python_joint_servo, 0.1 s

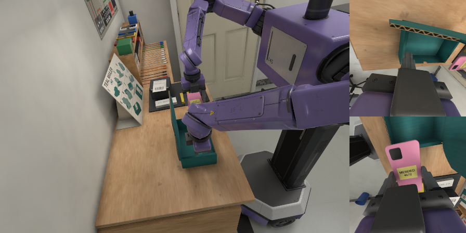R joints 119 27 57 109 -47 -78 3, 448 -79 117, 0 -1 -100, 100 -4 0, 69. L joints 131 41 35 107 -34 -59 48, 488 183 109, -1 -27 -96, -5 -96 27, 0. Torso joints 772. Base. Camera 552 578 642, 0 -74 -67, -98 13 -15
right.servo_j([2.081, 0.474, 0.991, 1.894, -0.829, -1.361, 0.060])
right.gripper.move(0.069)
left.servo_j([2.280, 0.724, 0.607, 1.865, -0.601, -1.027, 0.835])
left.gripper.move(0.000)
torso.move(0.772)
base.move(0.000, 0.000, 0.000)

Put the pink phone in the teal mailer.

right.servo_j([2.023, 0.273, 1.049, 1.709, -0.775, -1.365, 0.087])
right.gripper.move(0.059)
left.servo_j([2.280, 0.725, 0.607, 1.865, -0.601, -1.027, 0.833])
